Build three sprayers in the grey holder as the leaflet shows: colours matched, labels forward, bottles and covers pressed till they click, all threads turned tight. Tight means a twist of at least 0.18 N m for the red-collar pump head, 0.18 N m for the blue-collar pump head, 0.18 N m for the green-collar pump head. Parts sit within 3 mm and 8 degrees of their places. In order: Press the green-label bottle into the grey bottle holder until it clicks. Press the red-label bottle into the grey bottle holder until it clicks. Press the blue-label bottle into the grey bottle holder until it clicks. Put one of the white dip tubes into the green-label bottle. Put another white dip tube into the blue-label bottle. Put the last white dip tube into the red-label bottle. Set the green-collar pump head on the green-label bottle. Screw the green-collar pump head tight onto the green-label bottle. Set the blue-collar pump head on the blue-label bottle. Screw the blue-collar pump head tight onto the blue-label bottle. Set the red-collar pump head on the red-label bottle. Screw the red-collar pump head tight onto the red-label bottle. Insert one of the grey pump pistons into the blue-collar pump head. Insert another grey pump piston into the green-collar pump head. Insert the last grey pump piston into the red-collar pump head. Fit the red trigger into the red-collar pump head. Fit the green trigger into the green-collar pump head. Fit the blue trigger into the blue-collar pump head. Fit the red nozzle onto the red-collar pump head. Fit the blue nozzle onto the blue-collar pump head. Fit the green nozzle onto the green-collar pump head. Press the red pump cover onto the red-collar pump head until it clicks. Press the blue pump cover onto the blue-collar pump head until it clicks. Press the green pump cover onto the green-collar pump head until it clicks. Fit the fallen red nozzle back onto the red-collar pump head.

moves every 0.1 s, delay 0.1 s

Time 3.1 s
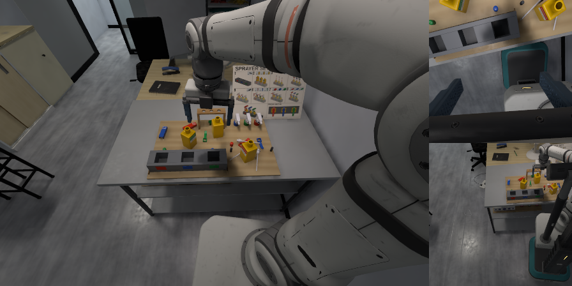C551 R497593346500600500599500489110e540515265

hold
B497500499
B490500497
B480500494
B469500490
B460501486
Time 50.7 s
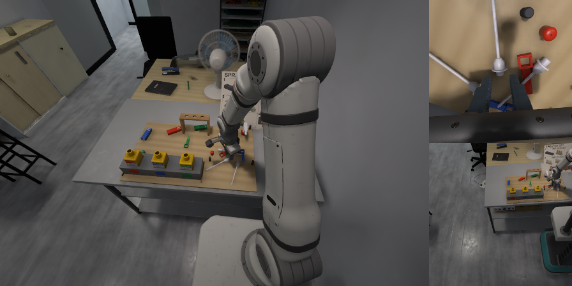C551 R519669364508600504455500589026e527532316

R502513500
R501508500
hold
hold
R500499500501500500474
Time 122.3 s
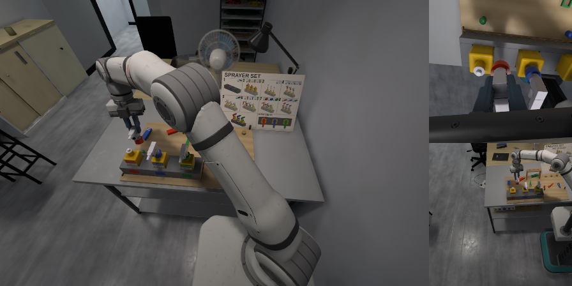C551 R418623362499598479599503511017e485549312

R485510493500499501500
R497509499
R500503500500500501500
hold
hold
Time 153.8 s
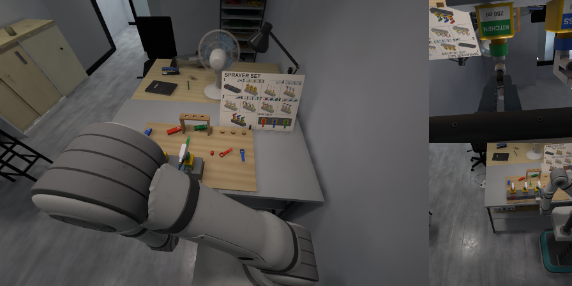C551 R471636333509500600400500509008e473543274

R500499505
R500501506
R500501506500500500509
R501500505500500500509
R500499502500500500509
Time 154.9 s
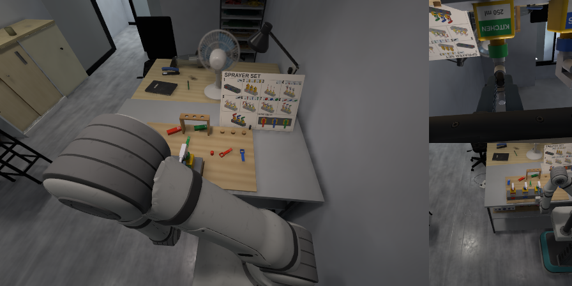C551 R471636337508500600400500508011e473543277

R501500510
R501500509
R501500507
R500500505
R500499502
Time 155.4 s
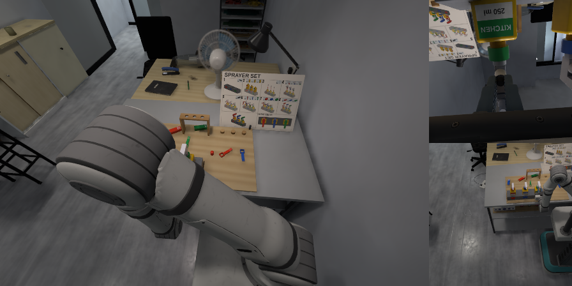C551 R471636341508500600400500508011e474543280

hold
hold
hold
R500500501500500500510
R500500501500500500508
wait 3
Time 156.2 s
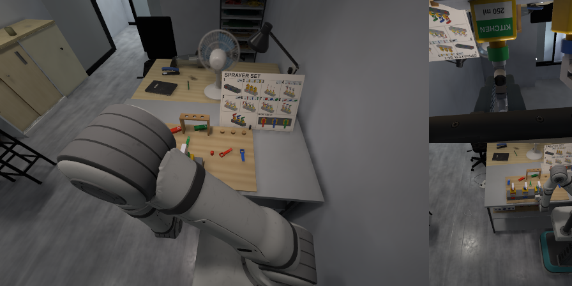C551 R471636341508500600400500508019e474543280

hold
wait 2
R500500494
R500500489500500501500
R503502487498502504500
R508505489497504508500
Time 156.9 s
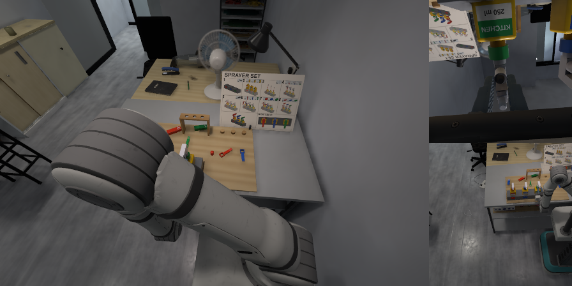C551 R472636337509501600400498509019e474543278

R514507492496506513500
R519510496495509518500
R527513500495514526500
R535516504495519534500
R539516506497525539500
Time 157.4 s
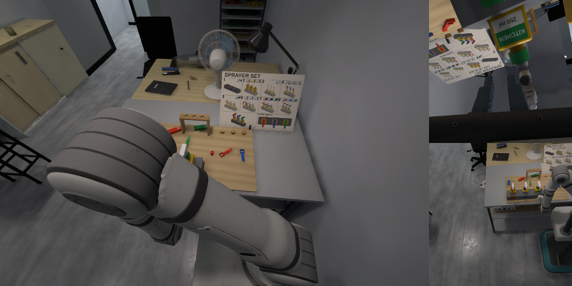C551 R483642336525515596412463529019e477541278

R541514508498529541500
R540511510502532540500
R540507512505535539500
R538502516508537536500
R536497520510538534503
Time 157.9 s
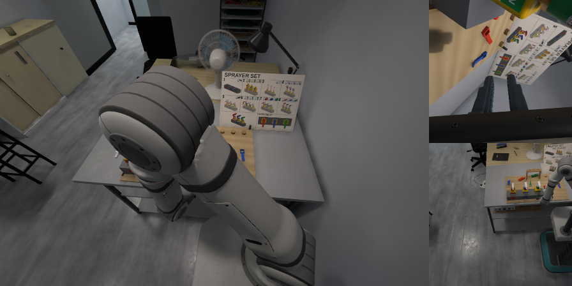C551 R503647341556539573482419556019e490534288

R535494523513540531500
R534492526515541529500
R534491529516542527500
R534492531516542526500
R532495533517542524500
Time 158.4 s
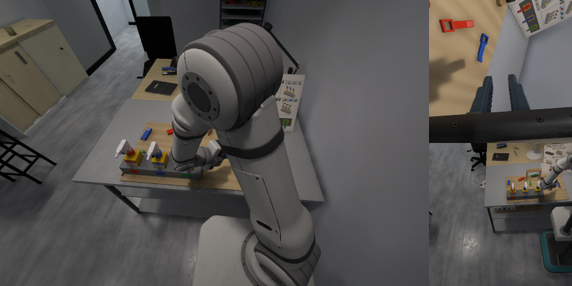C551 R521643355572558538556419518022e509528299

R529500535518543522500
R526505538518544521500
R524510540518544520500
R522515541518544519500
R519518542517544519500
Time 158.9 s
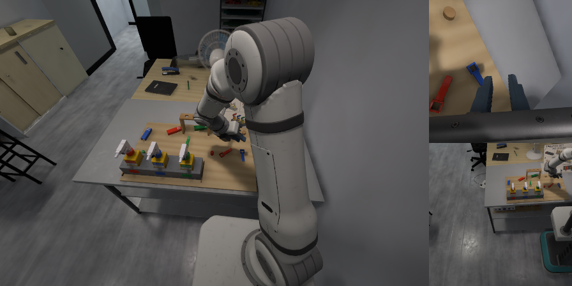C551 R534646374563578504566450444022e521532314

R518520543517545518500
R518521543517546518500
R517520543516546518500
R516518543516546518500
R517516544515546518500
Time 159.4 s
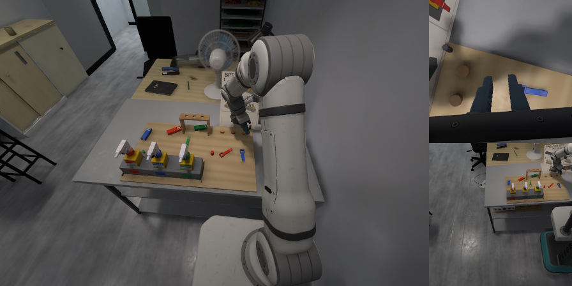C551 R543656396531594490508487401022e534543330

R517515544514545517500
R518513542513542516500
R516513536511536514500
R511514524507524510500
R505515512504512505500
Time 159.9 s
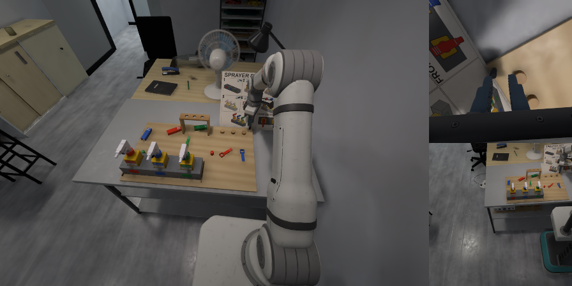C551 R552664415501600498445499417022e546552340

R501510504
R500504500
hold
hold
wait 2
R500506499
